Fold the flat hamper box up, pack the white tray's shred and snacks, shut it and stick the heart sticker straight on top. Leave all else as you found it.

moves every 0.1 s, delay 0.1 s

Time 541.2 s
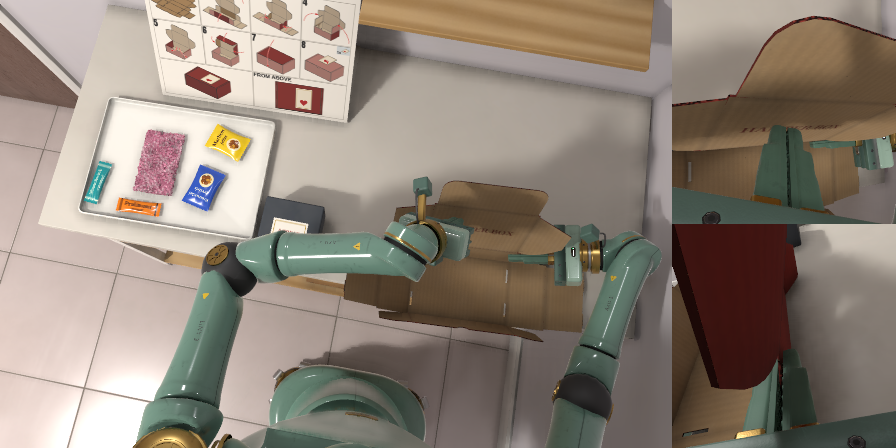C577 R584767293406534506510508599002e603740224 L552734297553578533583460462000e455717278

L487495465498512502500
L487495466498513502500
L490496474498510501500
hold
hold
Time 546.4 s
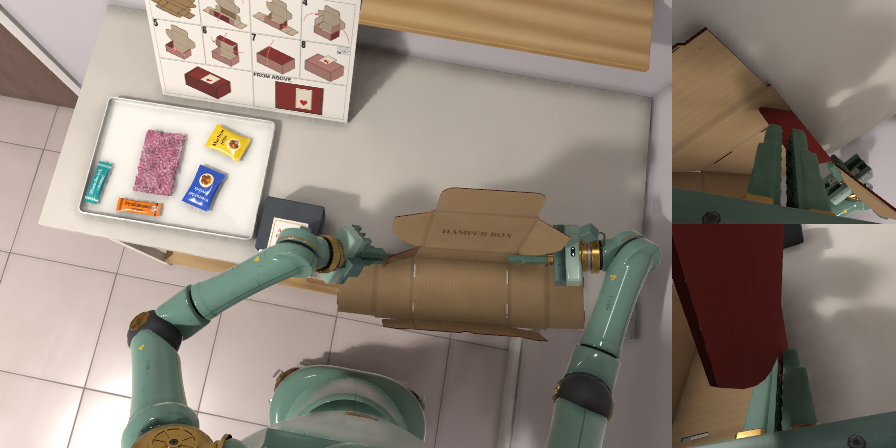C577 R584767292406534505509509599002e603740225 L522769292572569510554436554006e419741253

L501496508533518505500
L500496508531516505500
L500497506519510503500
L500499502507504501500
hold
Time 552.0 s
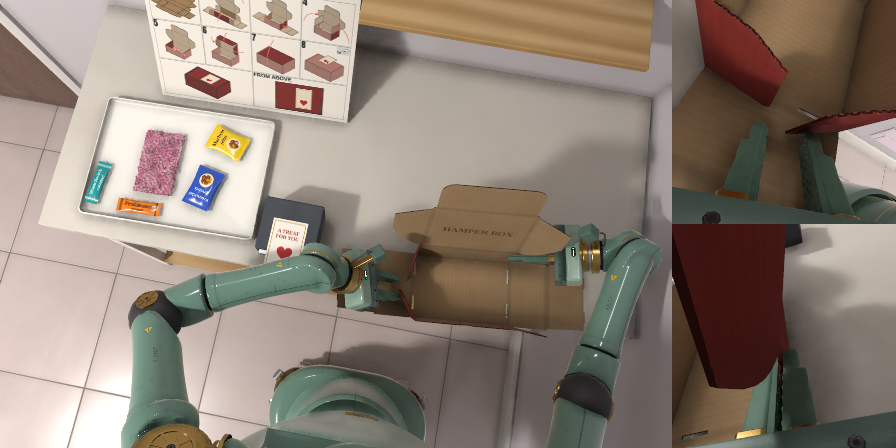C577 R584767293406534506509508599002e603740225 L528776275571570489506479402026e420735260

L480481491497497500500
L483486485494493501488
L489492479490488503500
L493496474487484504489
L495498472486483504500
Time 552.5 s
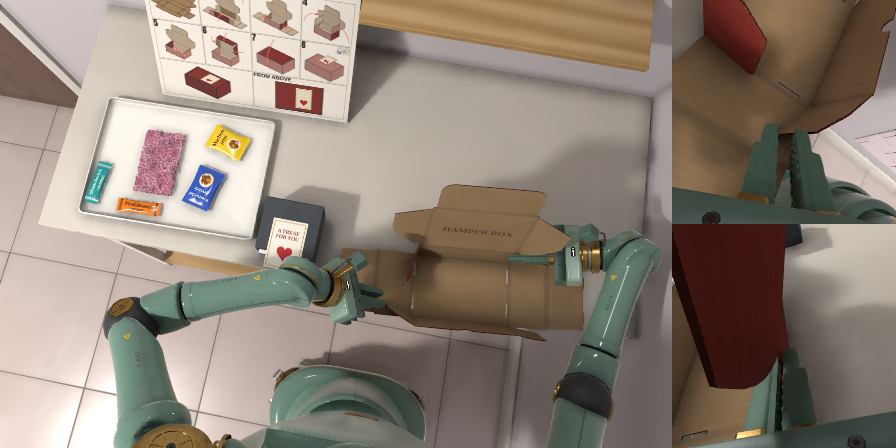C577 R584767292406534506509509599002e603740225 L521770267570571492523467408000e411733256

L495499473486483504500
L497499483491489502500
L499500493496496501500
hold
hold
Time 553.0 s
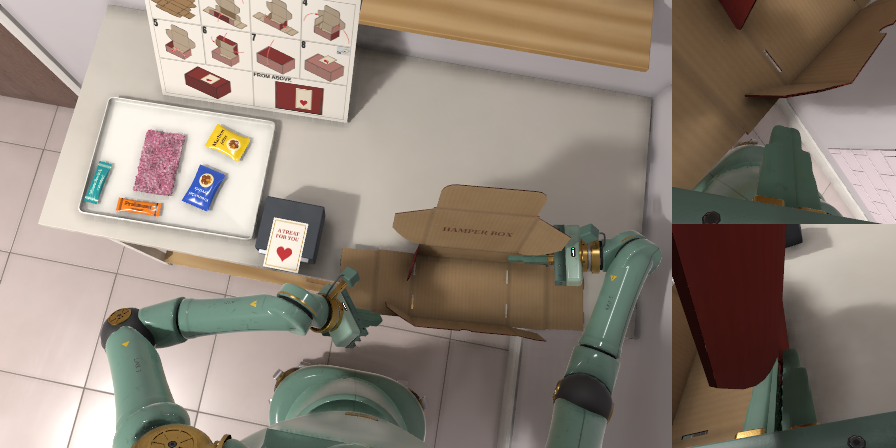C577 R584767292406534506509509599002e603740225 L519770260568573494539457418000e410736253

hold
hold
L510509500501502500500
L518517503501503500500
L518514515495496500500
L513504528488488501500
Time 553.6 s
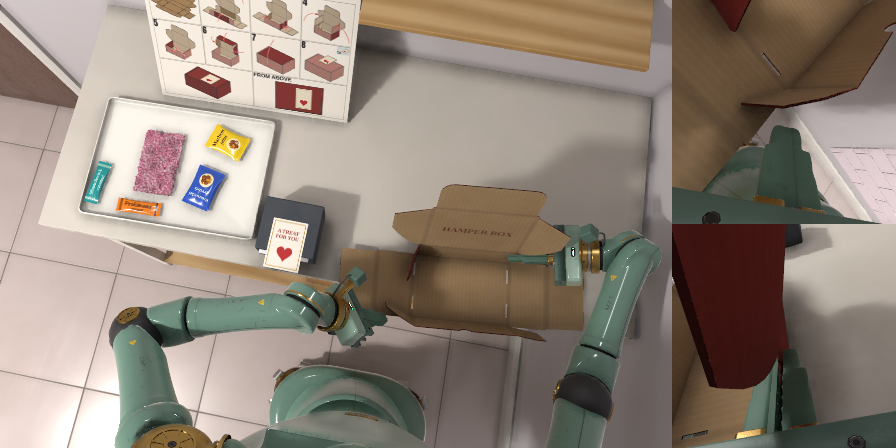C577 R584767292406534506509509599002e603740225 L524774260568573492537457417000e416738254

L517497529483485502500
L526495521481486502500
L533495509478488503500
L535497498477490504500
L534501487481496503500
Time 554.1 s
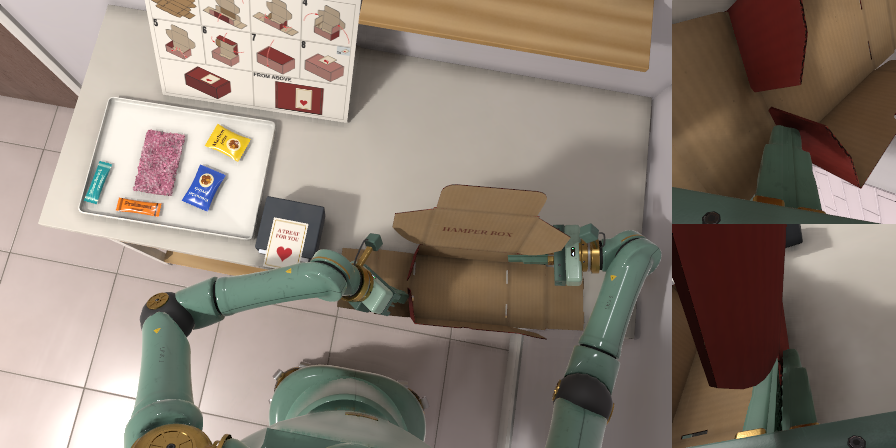C577 R584767292406534506509509599002e603740225 L537773270567573483556436447000e432738262

L529504481487502502500
L517504486493503501500
L504500496499501500500
L486496512507498498500
L470491523511496498500
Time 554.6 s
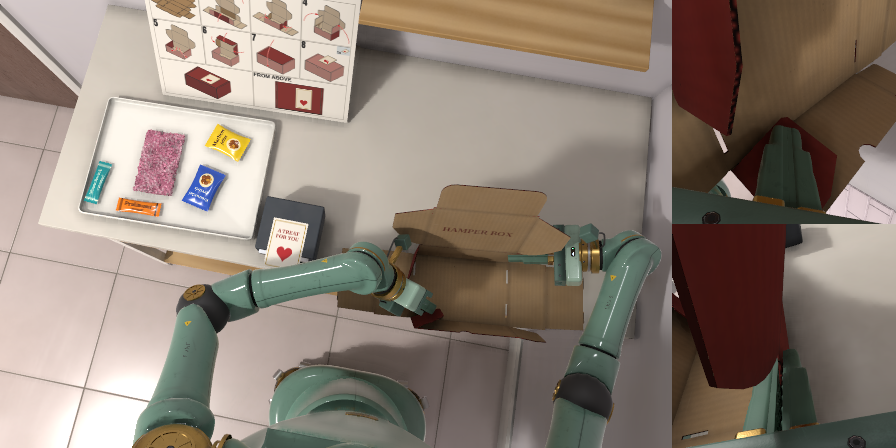C577 R584767293406534506509509599002e603740225 L546774265565571472558431457000e438738263

L458486523509492499500
L453483516503488499500
L453481508496481499500
L454481503491475500500
L455480500488470500500e454492477
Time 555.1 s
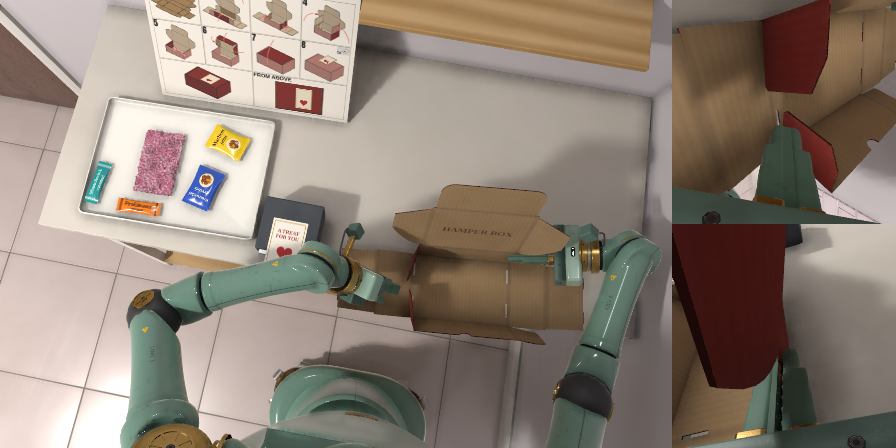C577 R584767292406534506509509599002e603740225 L524766275570571493566432468000e413733258

L454481499487468499500
L454487498488471499500
L457495498491477498500
L467507499495486498500
L479516500499493497500
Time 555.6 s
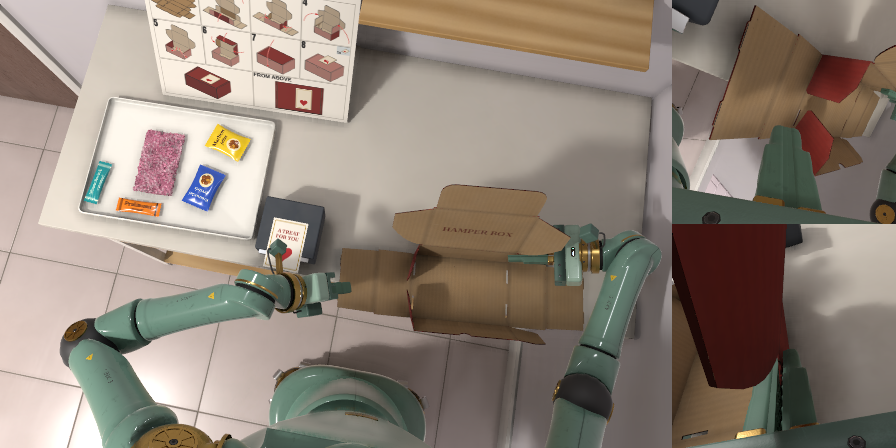C577 R584767292406534506509509599002e603740225 L500760274569571514569430515000e392726244

L491520501500498497500
L499518500501499498500
L501511499501500499500
L501505499500500499500
hold
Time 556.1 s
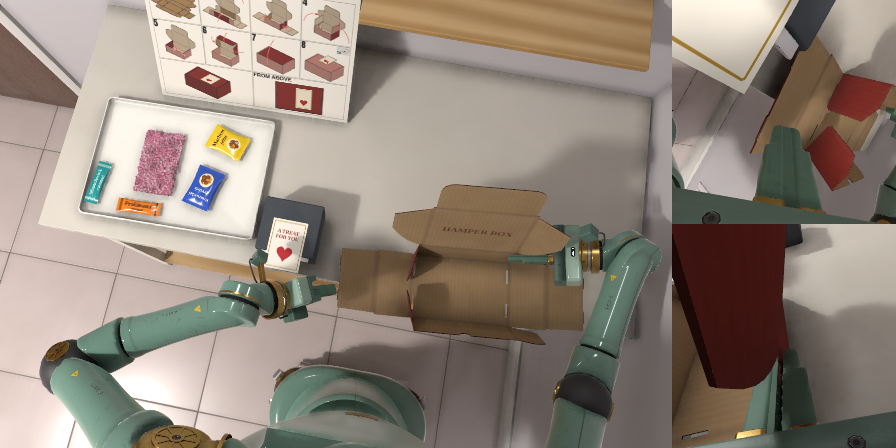C577 R584767292406534506509509599002e603740225 L497768274571568517566427517000e390727239

L500500500
L499503500500499500500
R500501499501500498500 L496520499500493499500
R500501499502500498500 L494537498501488498500
R500500498502499497500 L502535497501491499500
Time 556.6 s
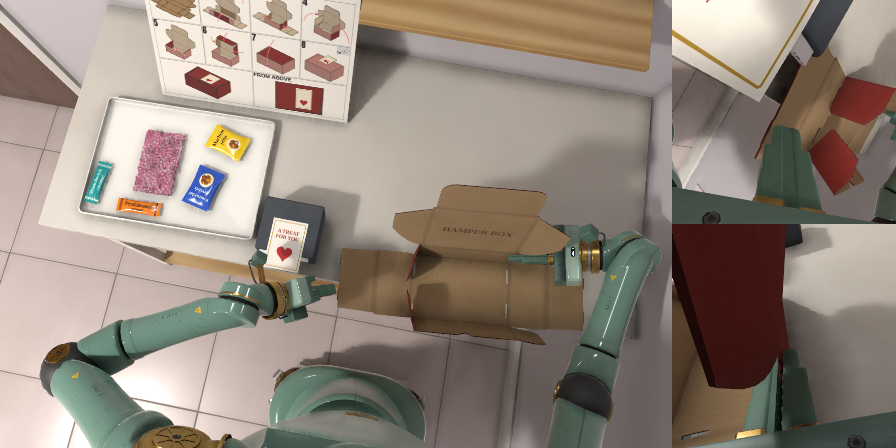C577 R584767292406534506509508599002e603741224 L496774274571567521564426521000e390731234

R500500498502499497500 L512521497
R500501499503500498500 L518506498500499500500
R500502499503500498500 L518495498500500500500
L515483500500504500500
L511476501500509499514
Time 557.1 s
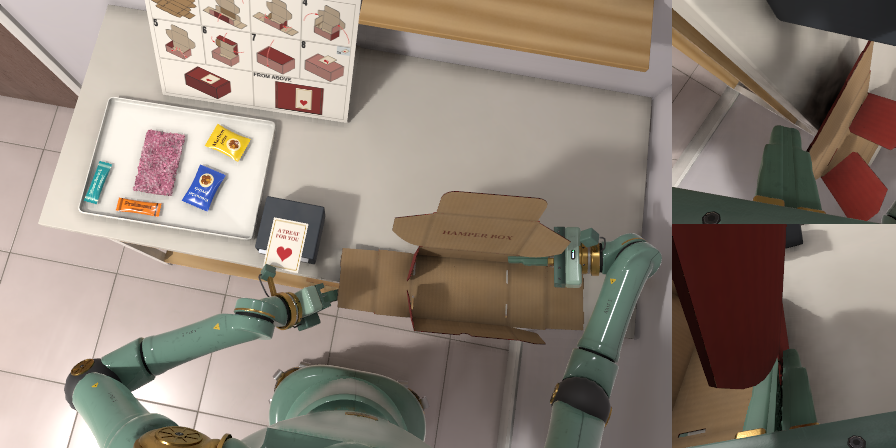C577 R584767292407535508509503600002e603742223 L503779273570567525562426524000e397738233

L513473504501513498507
L515472505501515496500
L517471504501514495506
L518471502501513495531
L523474500500513495500
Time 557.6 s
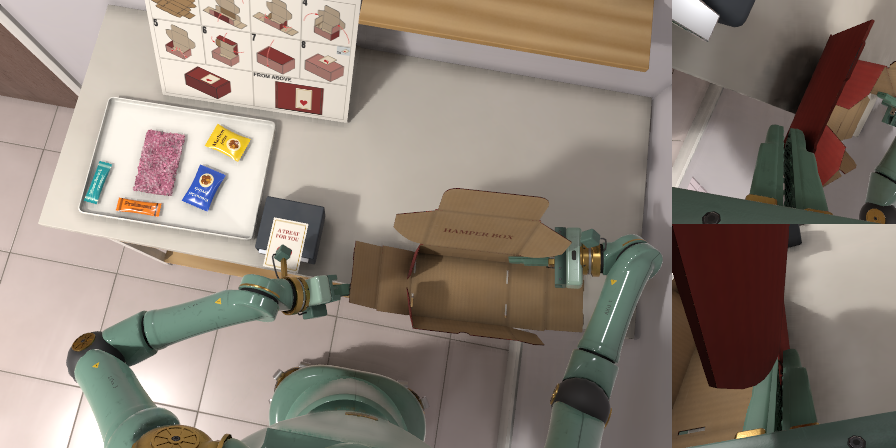C577 R584767292407535508510503599002e603742223 L510765275578562509562422508027e399732247

L526478499500512494515
L529484498500512495500
L531489498500511496511
L533494499500507497500
L533498498500503498505
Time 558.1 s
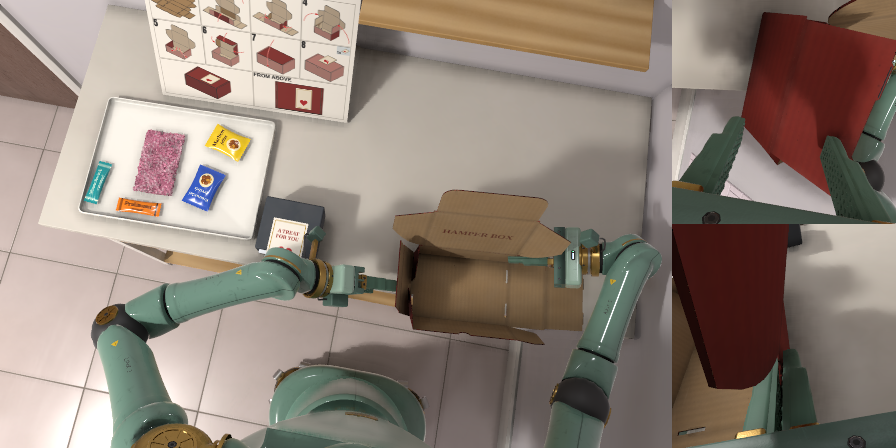C577 R584767292407535508509503600002e603742223 L525757274583555491555417496061e412734257

L529502498
L524505498500500500504
L520507499500500501500
L517507499
L511505498500500501500
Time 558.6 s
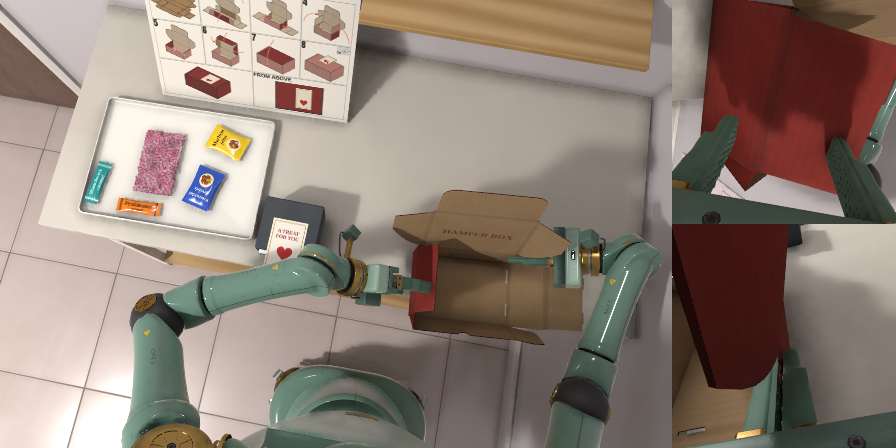C577 R584767292407535508509503600002e602742223 L538759273583555490555417495070e424738260

L504501499
hold
hold
L500500500
L500500500501499500500
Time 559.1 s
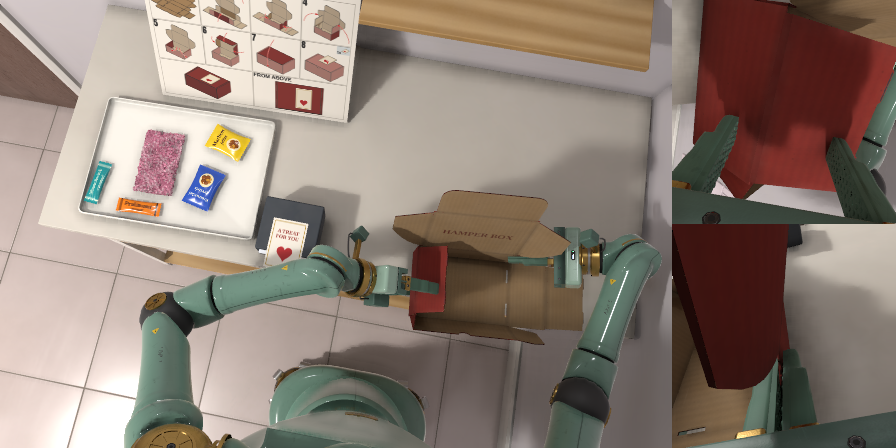C577 R584767292407535508509503600002e603742223 L540759273582556490555417495070e425738260

R500500502 L501500503506492501500
R501500505 L501499505511485501497
R501500507 L501498507513482501497
R501500507 L501498507514481501500
R502500507 L501498508515480501500
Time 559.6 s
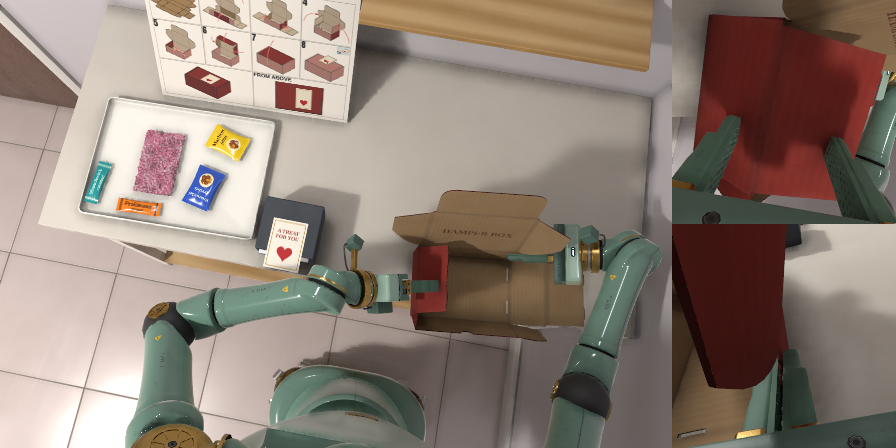C577 R584767294407535507508503600002e603739226 L541759276581557515558419494067e427745252

R502501507 L500498508515480501500
R502500508 L500498507514480500500
R501500508 L500499506515480499500
R501500508 L500499505515480499500
R502501507 L500499504515480500500
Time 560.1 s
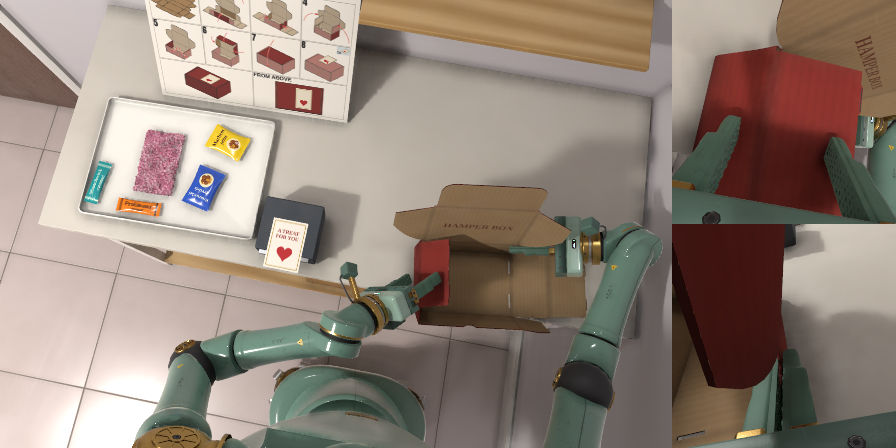C577 R584767298407535506508503600002e602736231 L541758280568547556560420494067e437757233

R502501507 L500499504515480500500e523511465
R502501507 L500499503515480499500e523507469
R501500505 L500500502517479499500
L500500501517479499500e528504475
L501500498511486500500e517501496
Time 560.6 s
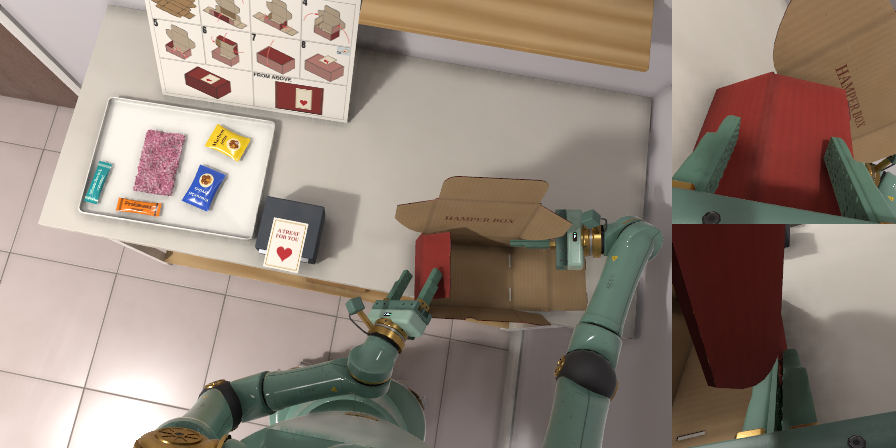C577 R585767301407535506508503600002e602732235 L541758282543527587562421494067e450761217

L501499499505494500500e504498517
L500500500e496495527
L499501501503496500500e501495521
L500501500509488500500
L500500501514482499500e531500489
